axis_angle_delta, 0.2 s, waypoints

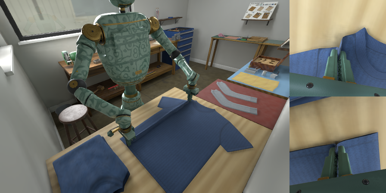R 415 -320 25, 1 0 -100, -100 1 -1, 5. L 417 305 24, 1 0 -100, 100 0 1, 4. Base. Camera 872 -544 692, -64 52 -56, 65 75 -5

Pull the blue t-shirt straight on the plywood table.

right position: 0.0 0.0 3.8; rotation: 0.37 0.86 -0.36 1.1; gripper: 0.6
left position: 0.0 0.0 3.9; rotation: -0.24 0.88 0.41 0.6; gripper: 0.0
base: 0.0 0.0 0.0
